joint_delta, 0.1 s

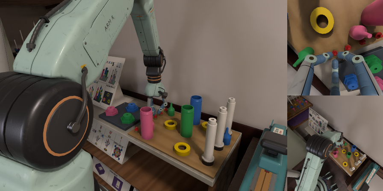R joints -33 42 94 -6 38 -100, 432 299 51, -1 0 -100, -74 67 0, 14, tips 0 -15 146, 13 7 147, -13 7 146. Torso joints 284. Base. Camera -22 -268 448, 52 75 -40, 81 -59 -5

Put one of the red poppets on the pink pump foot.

R501513500498485503501t500500500i500500500m500500500 B500500500
